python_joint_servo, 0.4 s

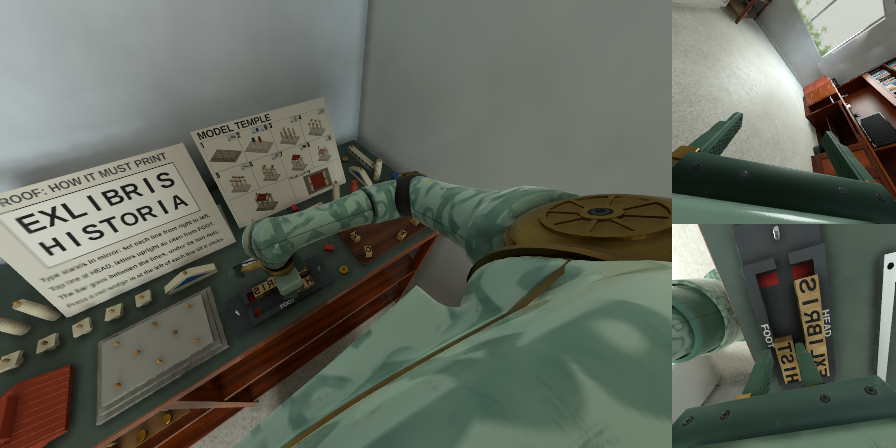R joints 59 30 -81 112 94 -113 32, 370 -95 848, 0 0 -100, 99 -11 0, 32. L joints -8 -1 17 53 13 -133 66, -32 377 626, -91 34 -25, 11 75 65, 110. Torso joints 350. Base. Head -38 51. Camera 121 -46 1381, 49 -39 -78, -62 -79 0
right.servo_j([1.030, 0.524, -1.407, 1.951, 1.636, -1.965, 0.556])
right.gripper.move(0.032)
left.servo_j([-0.141, -0.011, 0.290, 0.920, 0.229, -2.323, 1.151])
left.gripper.move(0.110)
torso.move(0.350)
base.move(0.000, 0.000, 0.000)
head.move(-0.663, 0.893)

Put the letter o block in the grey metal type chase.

right.servo_j([1.011, 0.833, -1.340, 2.117, 1.670, -1.906, 0.537])
left.servo_j([-0.140, -0.010, 0.289, 0.916, 0.229, -2.321, 1.151])
